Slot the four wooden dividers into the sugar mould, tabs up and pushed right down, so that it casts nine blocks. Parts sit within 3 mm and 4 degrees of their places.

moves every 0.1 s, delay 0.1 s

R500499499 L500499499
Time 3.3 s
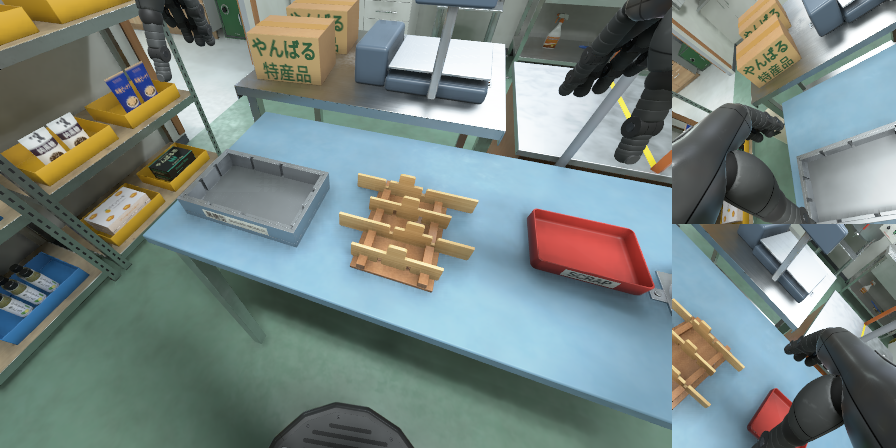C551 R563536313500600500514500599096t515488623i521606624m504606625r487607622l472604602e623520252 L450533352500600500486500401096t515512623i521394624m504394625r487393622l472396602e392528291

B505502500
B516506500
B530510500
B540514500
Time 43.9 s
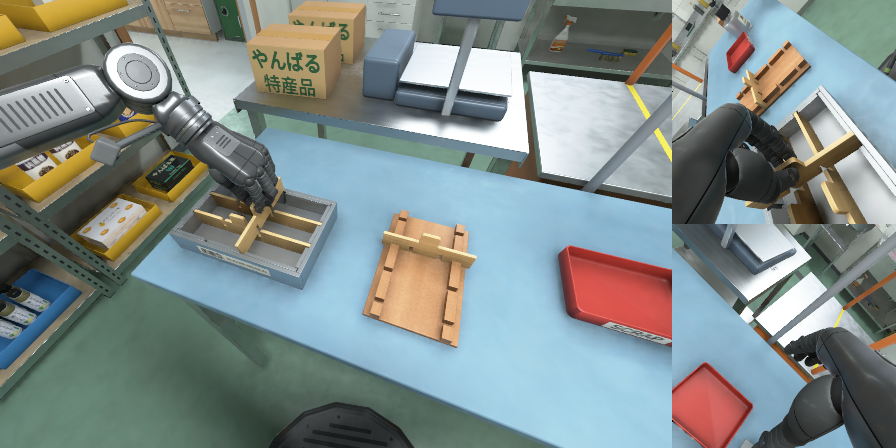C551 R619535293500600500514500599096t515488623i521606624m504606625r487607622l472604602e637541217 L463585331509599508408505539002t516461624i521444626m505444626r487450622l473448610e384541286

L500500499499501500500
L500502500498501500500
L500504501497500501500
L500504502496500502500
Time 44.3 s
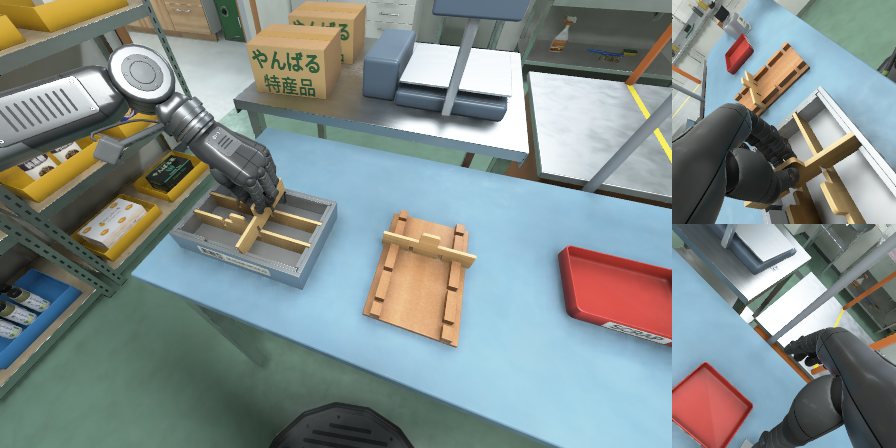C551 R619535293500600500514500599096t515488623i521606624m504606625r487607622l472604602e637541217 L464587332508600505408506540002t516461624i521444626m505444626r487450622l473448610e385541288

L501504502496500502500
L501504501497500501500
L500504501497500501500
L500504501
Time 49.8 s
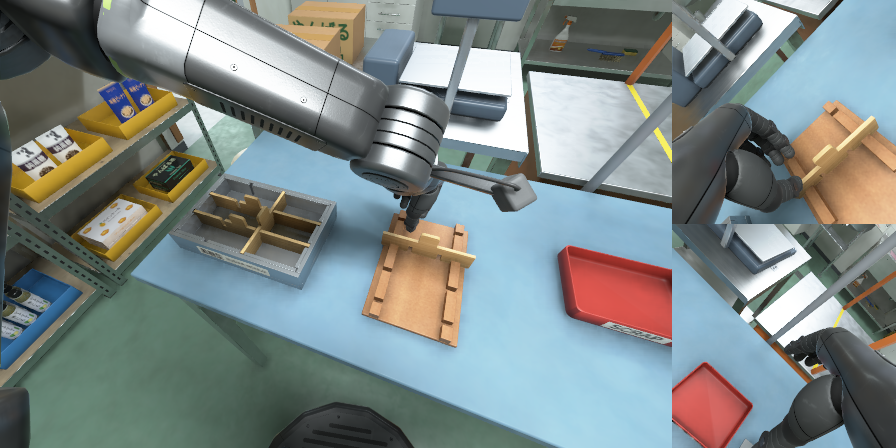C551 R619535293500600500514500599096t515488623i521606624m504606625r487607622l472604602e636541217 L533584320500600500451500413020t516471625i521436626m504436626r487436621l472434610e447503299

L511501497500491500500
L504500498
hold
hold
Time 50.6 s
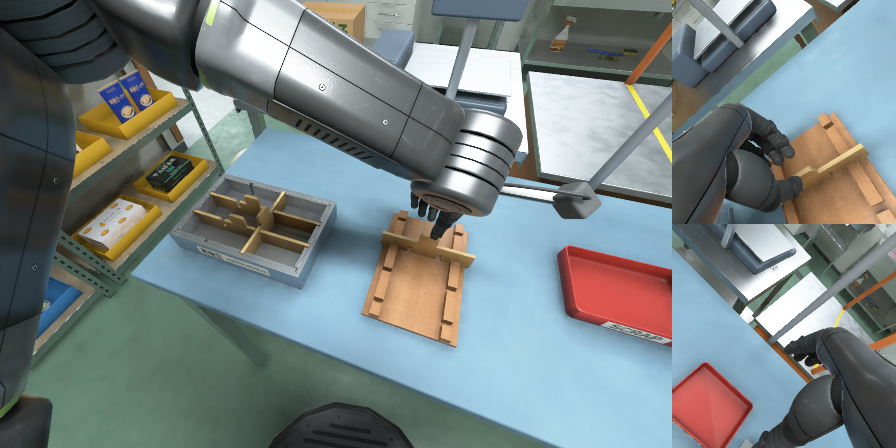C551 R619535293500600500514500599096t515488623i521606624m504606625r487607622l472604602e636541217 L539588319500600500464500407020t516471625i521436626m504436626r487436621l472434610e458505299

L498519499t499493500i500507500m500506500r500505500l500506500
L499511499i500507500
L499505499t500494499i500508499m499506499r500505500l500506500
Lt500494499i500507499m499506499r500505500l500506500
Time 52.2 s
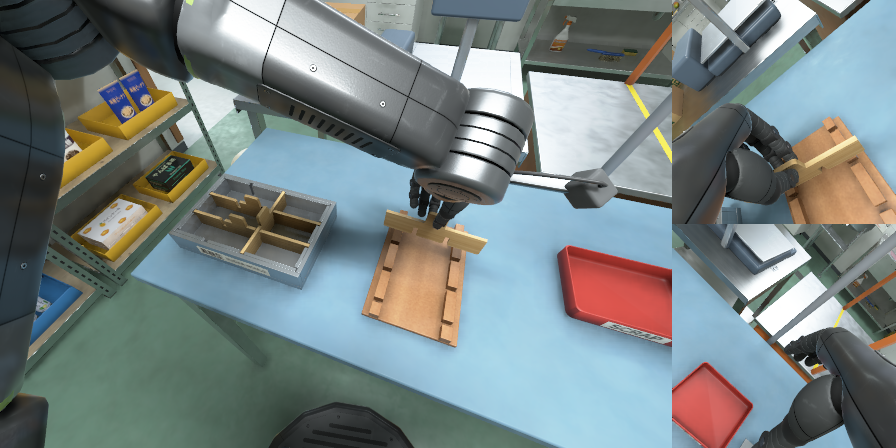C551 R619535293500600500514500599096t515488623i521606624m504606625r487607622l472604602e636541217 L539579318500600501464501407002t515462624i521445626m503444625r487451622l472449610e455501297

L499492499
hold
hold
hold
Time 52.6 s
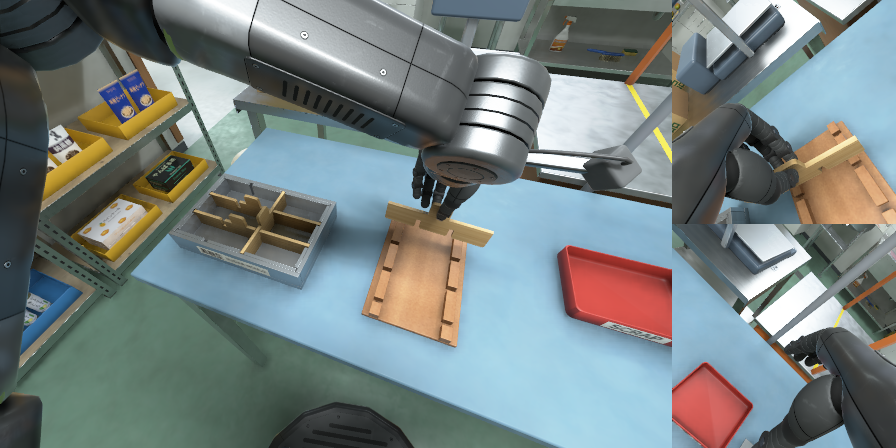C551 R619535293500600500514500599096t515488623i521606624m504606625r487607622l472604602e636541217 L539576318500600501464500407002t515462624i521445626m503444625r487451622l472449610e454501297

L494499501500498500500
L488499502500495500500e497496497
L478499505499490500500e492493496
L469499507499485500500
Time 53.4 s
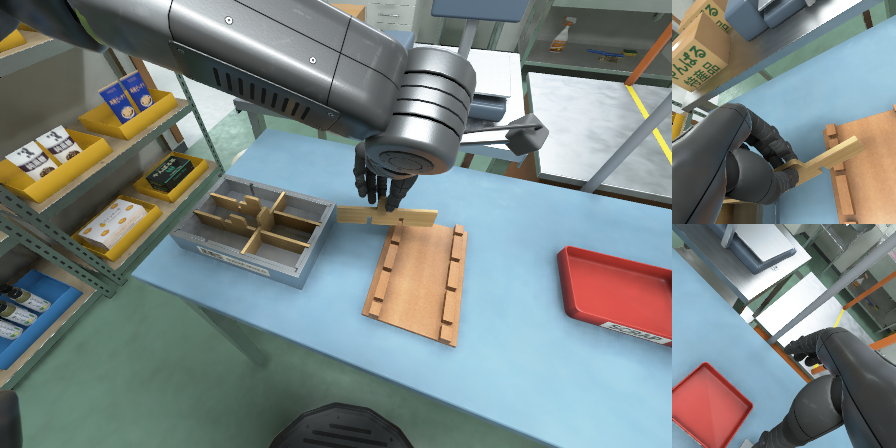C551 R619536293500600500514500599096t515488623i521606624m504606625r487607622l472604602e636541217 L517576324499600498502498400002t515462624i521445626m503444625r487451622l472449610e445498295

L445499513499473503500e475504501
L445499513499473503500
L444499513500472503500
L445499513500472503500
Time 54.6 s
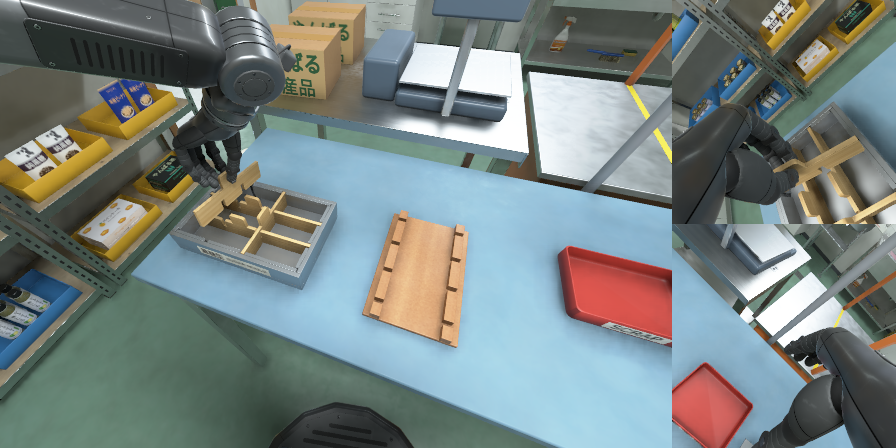C551 R619535293500600500514500599096t515488623i521606624m504606625r487607622l472604602e637541217 L449577341495600493593502464002t515462624i521445626m503444625r487451622l472449610e415502292

L491503502
L496501500
L498500499500499500500
hold
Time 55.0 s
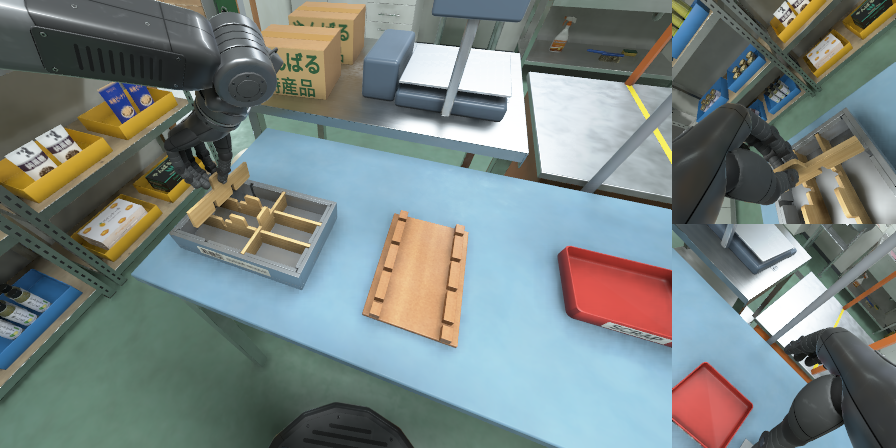C551 R619536293500600500514500599096t515488623i521606624m504606625r487607622l472604602e636541217 L446578342494600492594503467002t515462624i521445626m503444625r487451622l472449610e415503292

hold
L500507499501501500500e497508504
L500514498e493515507
L499512498e495512506
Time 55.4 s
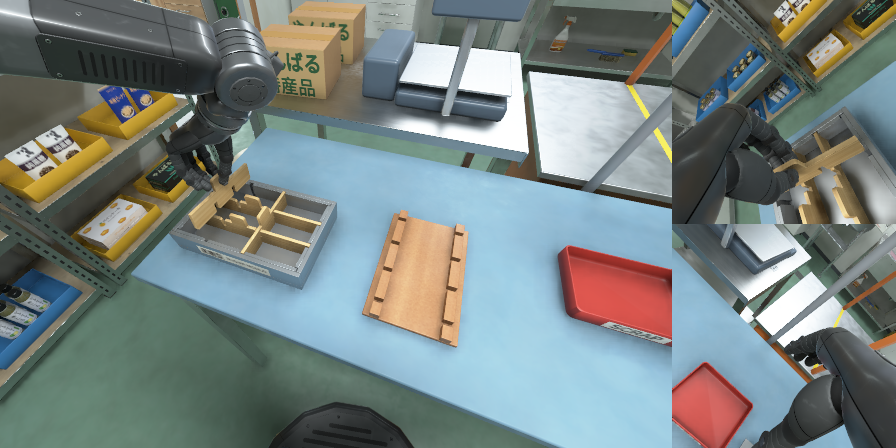C551 R619535293500600500514500599096t515488623i521606624m504606625r487607622l472604602e636541217 L446581342494600493594504467002t515462624i521445626m503444625r487451622l472449610e413506294

L499506499
L500504499
L500505500
L499505501
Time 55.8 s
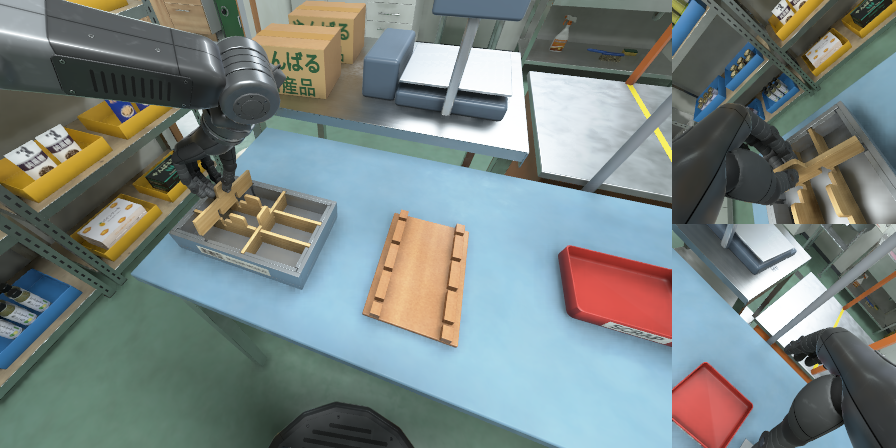C551 R619535293500600500514500599096t515488623i521606624m504606625r487607622l472604602e637541217 L447584342494600493594504467002t515462624i521445626m503444625r487451622l472449610e413508295

L499504501
L499502500
hold
hold
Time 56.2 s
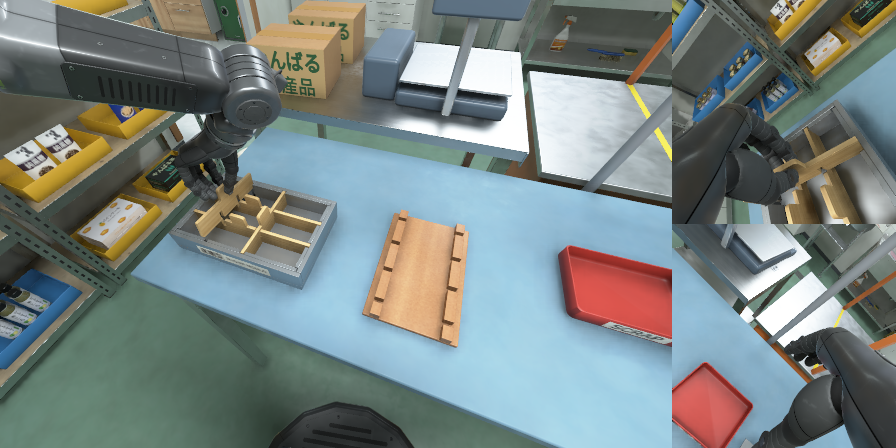C551 R619535293500600500514500599096t515488623i521606624m504606625r487607622l472604602e636541217 L447586342494600493594503467002t515462624i521445626m503444625r487451622l472449610e413509296

hold
L499500498502500499500
L499501497505500498500
L498502497505500497500
L498504497505500497500e490505498
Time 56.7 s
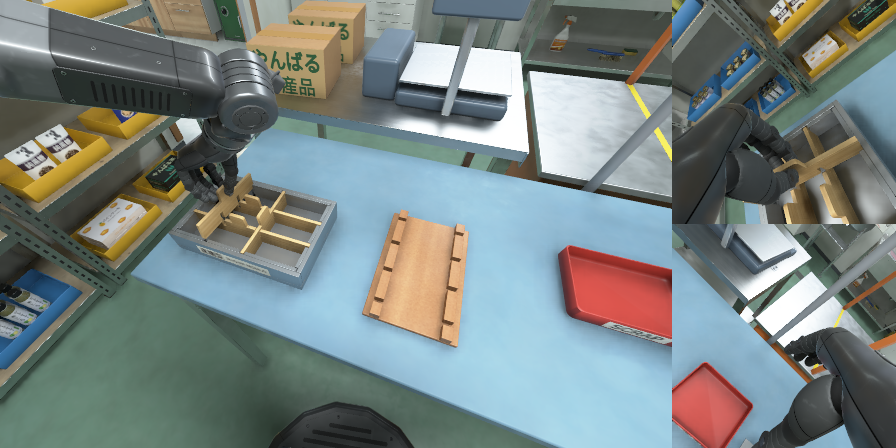C551 R619535293500600500514500599096t515488623i521606624m504606625r487607622l472604602e636541217 L447586342496600498595503467002t515462624i521445626m503444625r487451622l472449610e411509295

L498505497504500498500e490508500
L498505497503500499500e493508501
L498505497503500499500e494507501
L499505498
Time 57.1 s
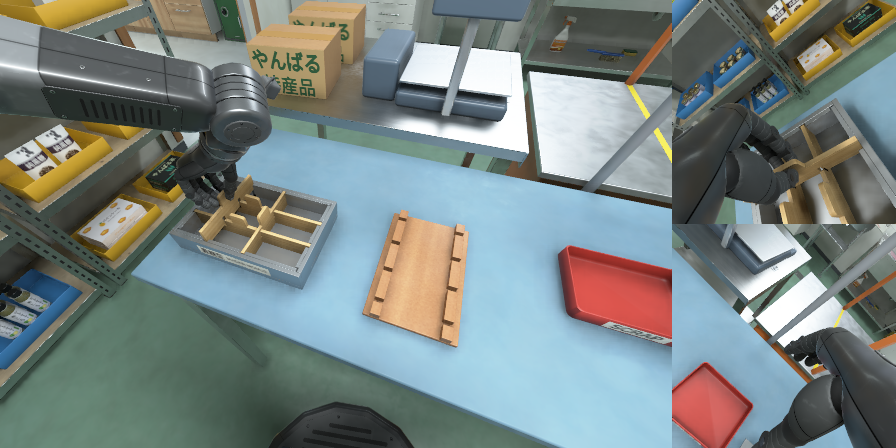C551 R619535293500600500514500599096t515488623i521606624m504606625r487607622l472604602e637541217 L446589341499600504595502468002t515462624i521445626m503444625r487451622l472449610e408512295

L499504499
L499505499501500500500
L499505499
L499505499
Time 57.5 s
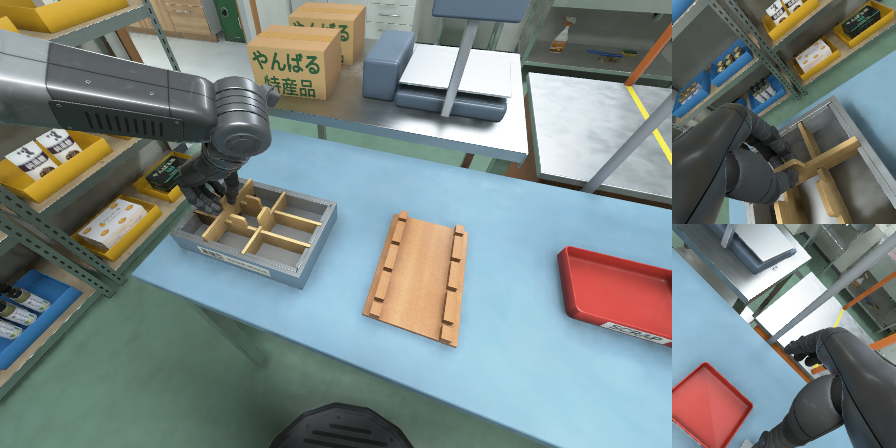C551 R619536293500600500514500599096t515488623i521606624m504606625r487607622l472604602e637541217 L446592341499600505595503468002t515462624i521445626m503444625r487451622l472449610e408514296

L499504499
L499504499
L499505499
L499505499
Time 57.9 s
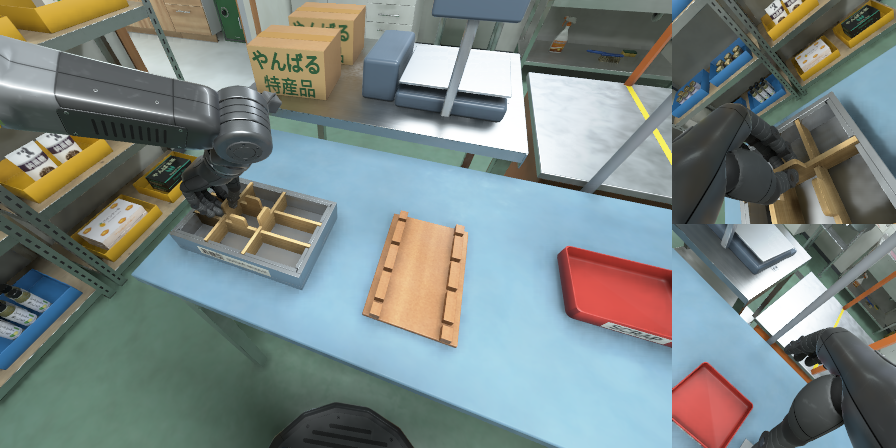C551 R619536293500600500514500599096t515488623i521606624m504606625r487607622l472604602e637541217 L446594341499600505595503468002t515462624i521445626m503444625r487451622l472449610e408515297

L499503499
L499502499
hold
L499499499
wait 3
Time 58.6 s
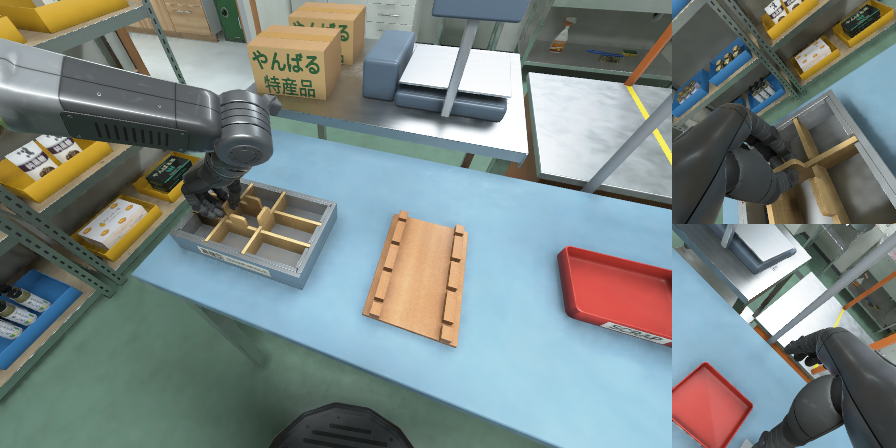C551 R619536293500600500514500599096t515488623i521606624m504606625r487607622l472604602e637541217 L446595341499600505595503468002t515462624i521445626m504444625r487451622l472449610e408515297

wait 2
Lt502493498m501502500
Lt501497499i500503499m500501500
Lt500501500i500499500m499500500
Lm499499500r500499500l500499500
Lt500502500i500498500m500498500r500498500l500497500
Lt500502500i500498500m500497500r500497500l500496500
Lt500504500i500496500m500496500r500495500l500495500
Lt500506500i500493500m500494500r500487500l500490500
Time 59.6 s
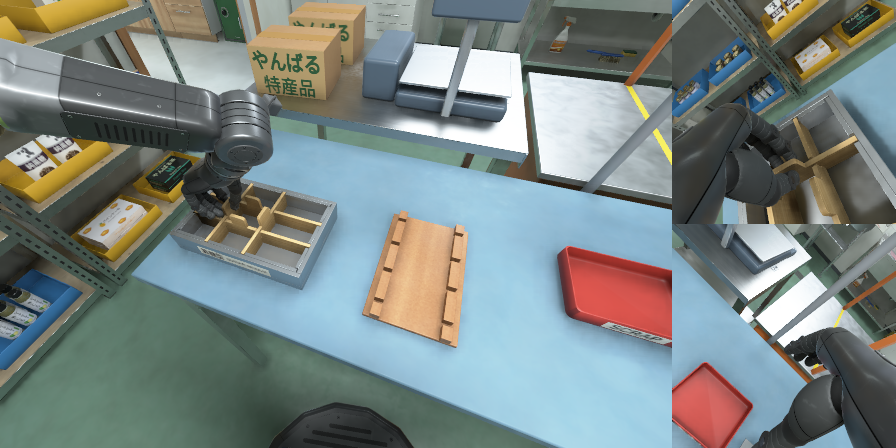C551 R619536293500600500514500599096t515488623i521606624m504606625r487607622l472604602e637541217 L446595341499600505595503468007t515464624i521443626m503442625r487449622l472447610e408515297

Lm501496500r500489500l500491500
Lr500491500
Ll500495500
hold
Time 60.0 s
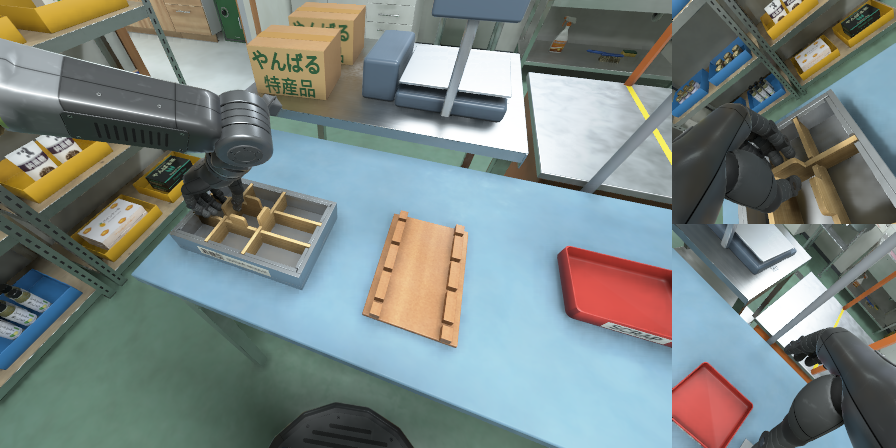C551 R619536293500600500514500599096t515488623i521606624m504606625r487607622l472604602e637541217 L446595341499600505595503468018t515470624i521436626m504437625r487436622l472436610e408515297

hold
hold
hold
L499495499
L499489499m500499500
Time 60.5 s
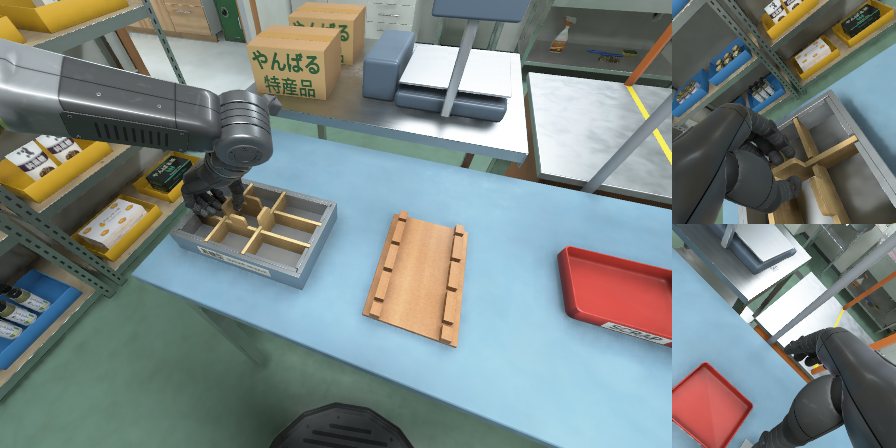C551 R619536293500600500514500599096t515488623i521606624m504606625r487607622l472604602e637541217 L446595341499600505595503468019t515470624i521436626m504437625r487435622l472434610e408515297

L499479499t500506500i500494500m500493500r500494500l500494500
L499469500t500512500i500489500m500488500r500490500l501489500
L499462500t500512500i500488500m500488500r500490500l501489500
L499459499r500492500l500492499e498482487
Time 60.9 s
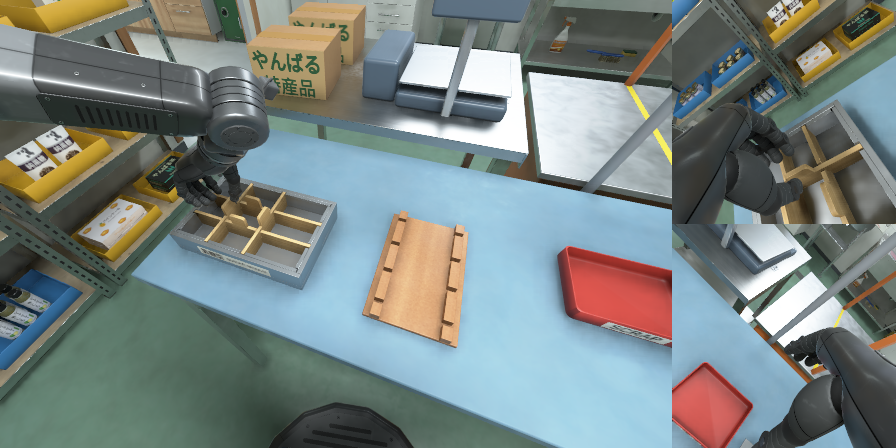C551 R619536293500600500514500599096t515488623i521606624m504606625r487607622l472604602e637541217 L446584341499600505595503468035t515478625i521428626m504428625r487428622l472426610e406510293

L498460499r500496500
L499461499
L499470499
L499479499
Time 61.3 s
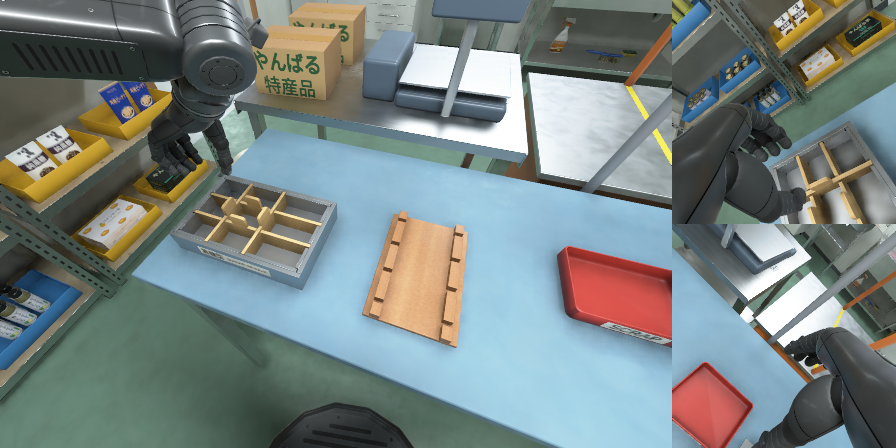C551 R619536293500600500514500599096t515488623i521606624m504606625r487607622l472604602e637541217 L446567341499600505595503468045t515483624i521423626m504423625r487423622l472420609e406504288

L499489500
hold
hold
hold
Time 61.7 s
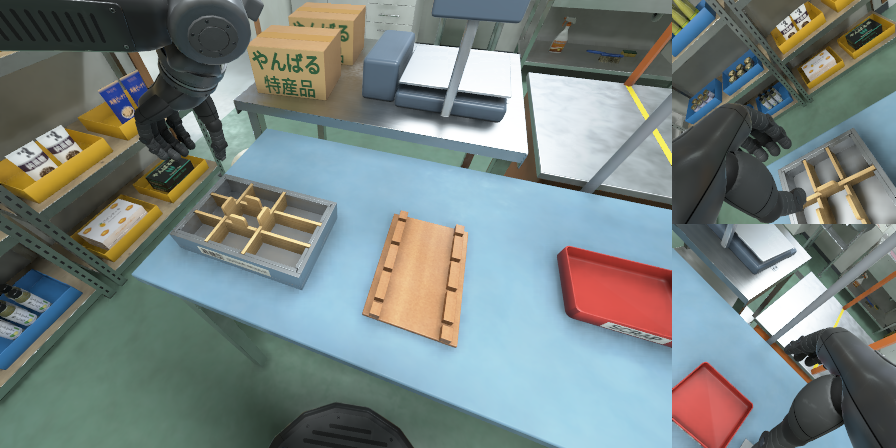C551 R619536293500600500514500599096t515488623i521606624m504606625r487607622l472604602e637541217 L446563341499600505595503468045t515483624i521423626m504423625r487423622l472420609e406504288

hold
hold
hold
hold
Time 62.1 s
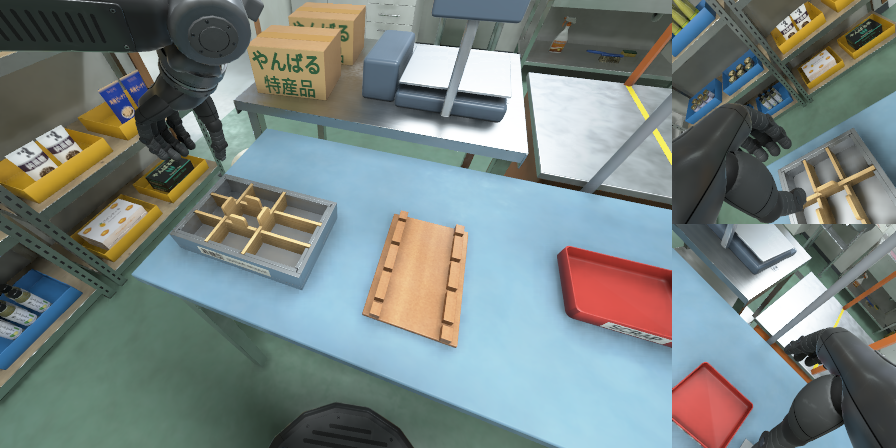C551 R619536293500600500514500599096t515488623i521606624m504606625r487607622l472604602e637541217 L446563341499600505595503468045t515483624i521423626m504423625r487423622l472420609e406504288

hold
hold
hold
hold
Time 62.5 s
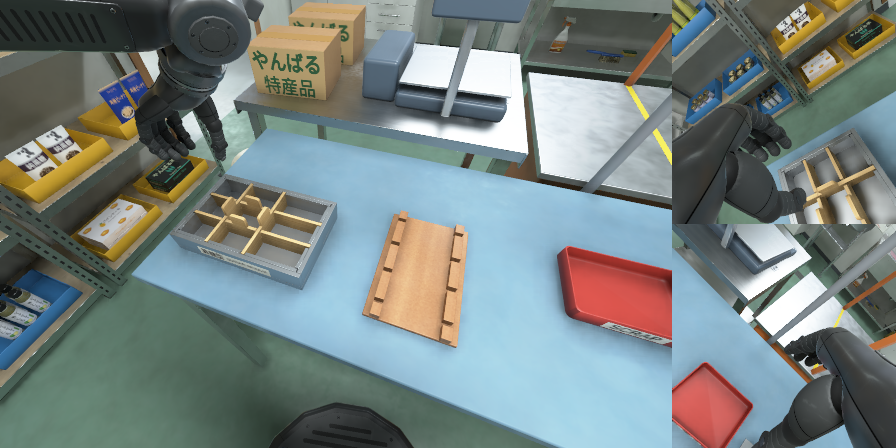C551 R619536293500600500514500599096t515488623i521606624m504606625r487607622l472604602e637541217 L446563341499600505595503468045t515483624i521423626m504423625r487423622l472420609e406504288

done
